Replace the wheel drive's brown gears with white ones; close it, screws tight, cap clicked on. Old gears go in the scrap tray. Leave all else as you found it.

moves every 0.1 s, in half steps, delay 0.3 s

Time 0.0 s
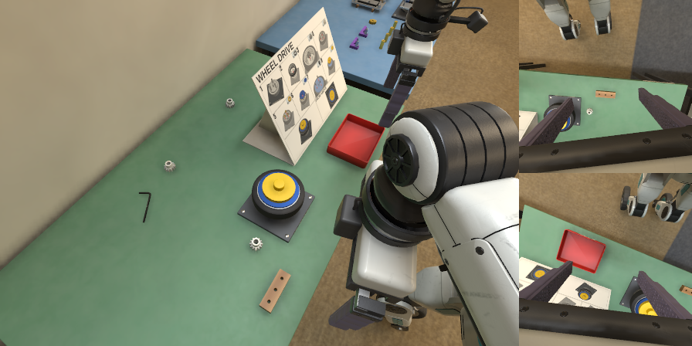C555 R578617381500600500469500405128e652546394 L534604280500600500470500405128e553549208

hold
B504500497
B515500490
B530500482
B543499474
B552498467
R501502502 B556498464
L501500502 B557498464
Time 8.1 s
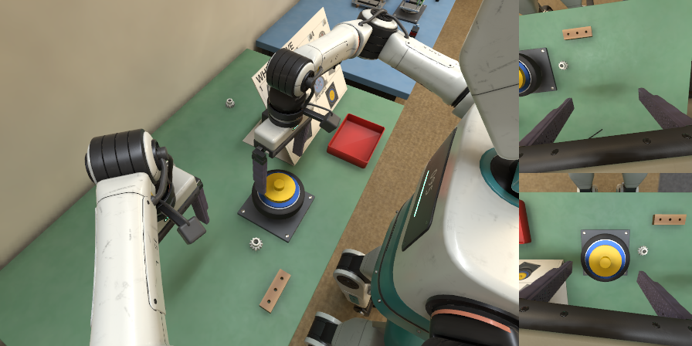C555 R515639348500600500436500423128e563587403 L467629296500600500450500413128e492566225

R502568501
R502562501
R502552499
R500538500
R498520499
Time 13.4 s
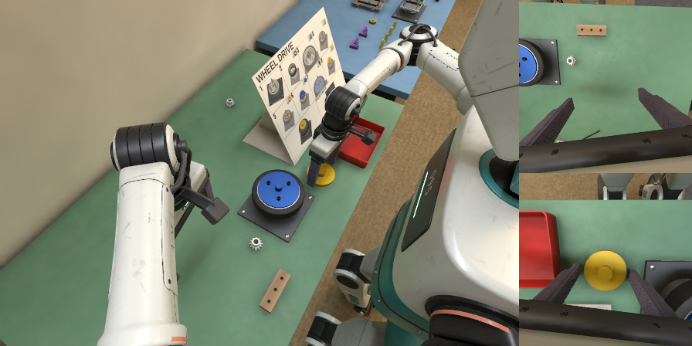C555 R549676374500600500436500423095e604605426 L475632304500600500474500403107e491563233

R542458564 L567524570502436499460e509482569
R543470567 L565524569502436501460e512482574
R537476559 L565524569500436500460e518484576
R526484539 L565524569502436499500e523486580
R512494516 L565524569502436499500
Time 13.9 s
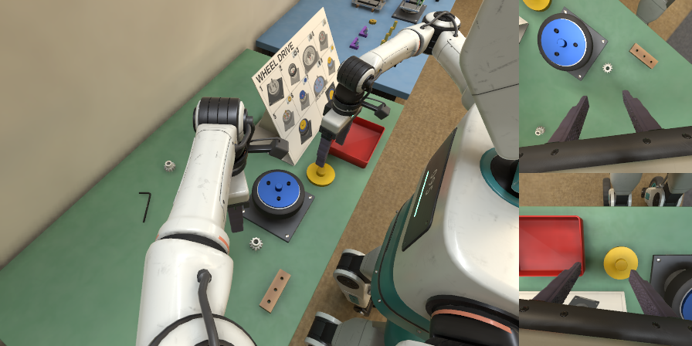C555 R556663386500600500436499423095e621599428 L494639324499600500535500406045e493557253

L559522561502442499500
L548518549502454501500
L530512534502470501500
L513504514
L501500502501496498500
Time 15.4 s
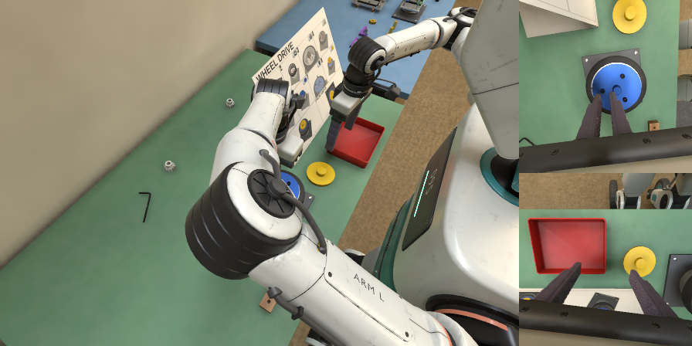C555 R561660393500600500436500423095e627597428 L508654349500600500586500448016e499561279

hold
hold
hold
hold
hold
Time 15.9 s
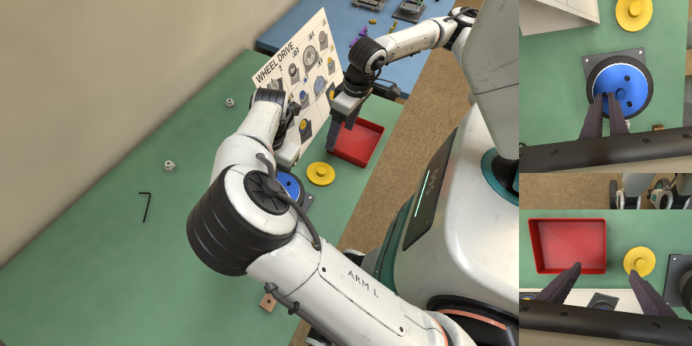C555 R561660393500600500436500423095e627597428 L508658350500600500586500448011e499563280

L488502507e503500505
L479500515
L487500530
L500500542
L517500528
L521500498
L508500473
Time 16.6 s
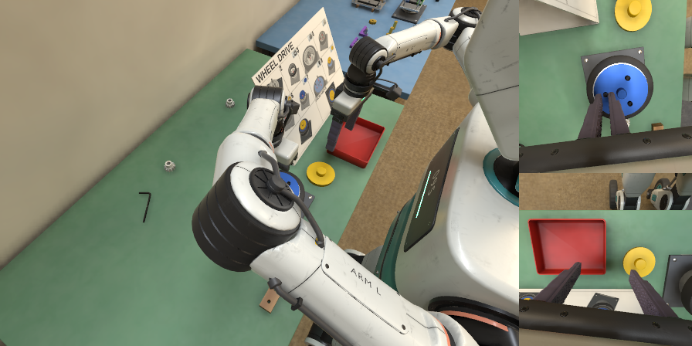C555 R561660392500600500436500423095e627597428 L508658351501600498585498448014e501564284

L492500462
L483500478
L479500506
L494500529
L507498540
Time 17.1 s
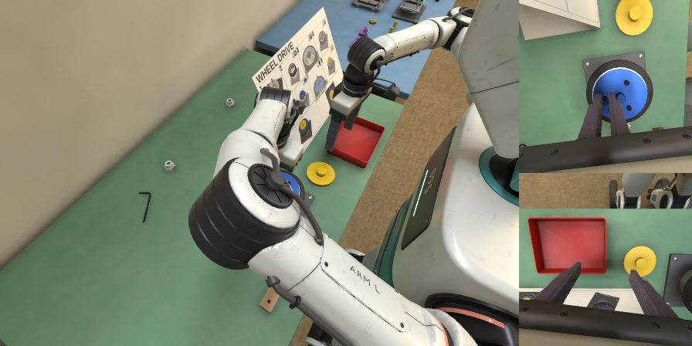C555 R561660393500600500436500423095e627597428 L508658349499600502586502449012e499562279

L517500526
L520500495e506482493
L506500471e498478477
L493500460
L483500478
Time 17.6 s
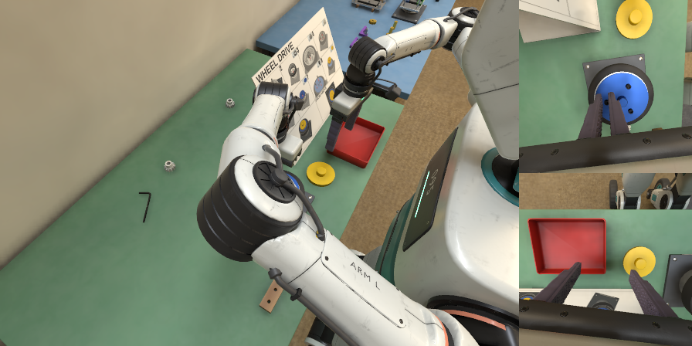C555 R561660393500600500436500423095e627597428 L510658353500600500586500448011e501562283

L479500506
L492500529
L507500540
L518500524
L520500495
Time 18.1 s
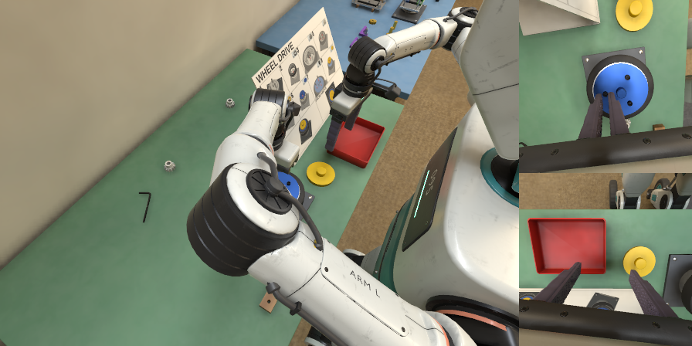C555 R561660392500600500436500423095e627597428 L507658350501600499585499448013e500563282

L506498471
L492498462
L483500480
L481502507
L494500529
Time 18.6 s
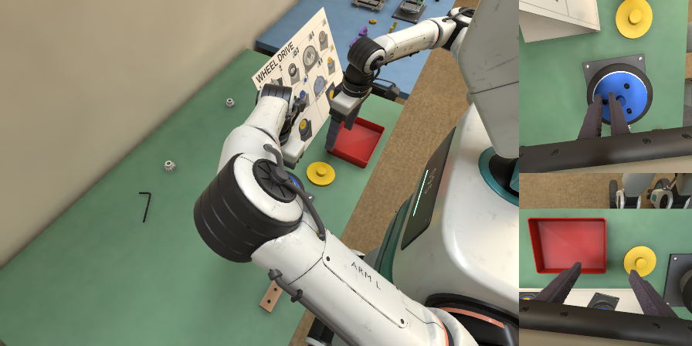C555 R561660393500600500436500423095e627598428 L509657351499600502586502448013e500561280

L507500540
L518498524
L518498495
L506500471
L493500460e492484471
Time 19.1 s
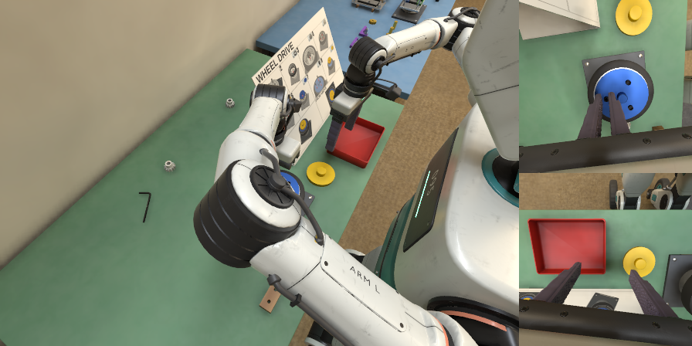C555 R561660392500600500436500423095e627598428 L510658353501600499586499448012e501563284

L491502474
L493502494
hold
L499500502
hold
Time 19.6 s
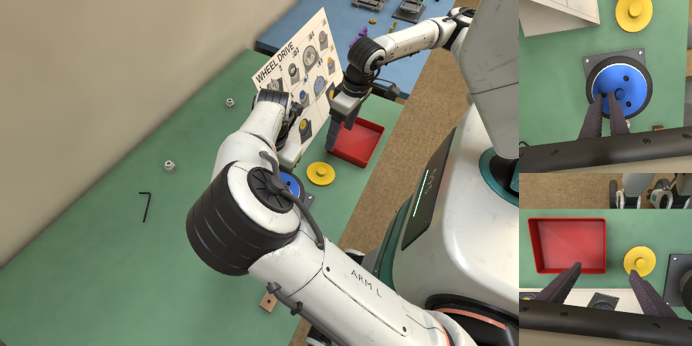C555 R561660393500600500436500423095e627598428 L508657349499600501586501448011e499561280

hold
L490500505
L486500513
L495500526
L508500538
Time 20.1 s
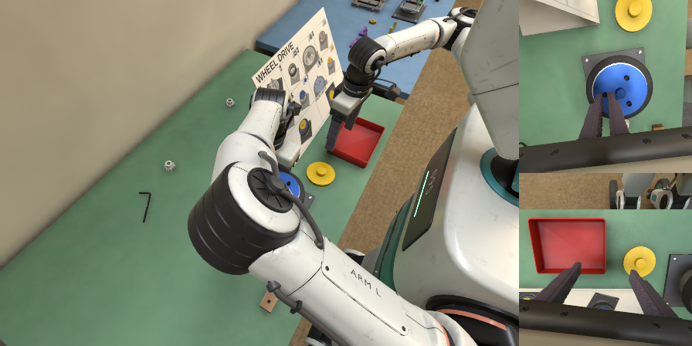C555 R561660393500600500436500423095e627598428 L508657349500600500586500448011e499562280

L517500522
L519500493
L506500471
L493500460
L483500480
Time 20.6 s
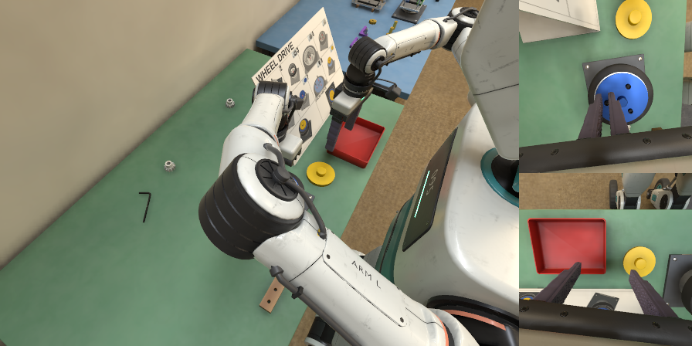C555 R561660393500600500436500423095e627598428 L510658353500600499586499448012e501562283

L481500507
L493500531
L507500540
L517500522
L519498493
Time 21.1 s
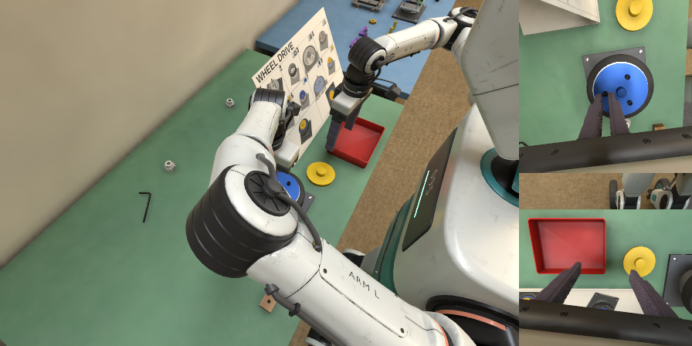C555 R561660392500600500436500423095e627598428 L507657350501600499585499448013e500564282

L506498471e497478476
L493500460
L491502472
L493502494
L498502501
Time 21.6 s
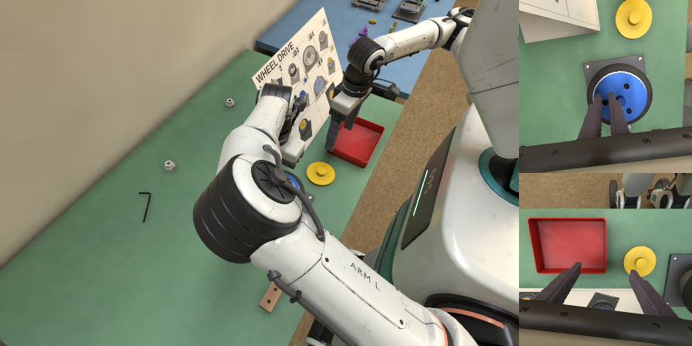C555 R561660393500600500436500423095e627597428 L509657351499600501586501448013e500561280

hold
hold
L492500506
L486500513
L496500528
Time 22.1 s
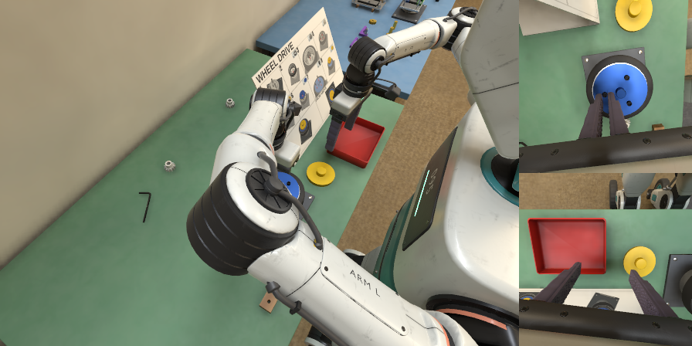C555 R561660393500600500436500423095e627597428 L508657349500600500586500448011e499562280

L508500538
L517498522
L517498492
L506498471
L493500460
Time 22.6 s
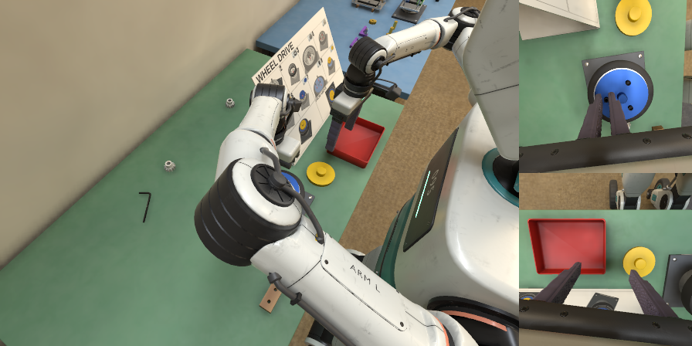C555 R561660393500600500436500423095e627597428 L510658353501600499585498448012e501563284

L483502478
L479502506
L493500531
L505498539
L507498525e514494517
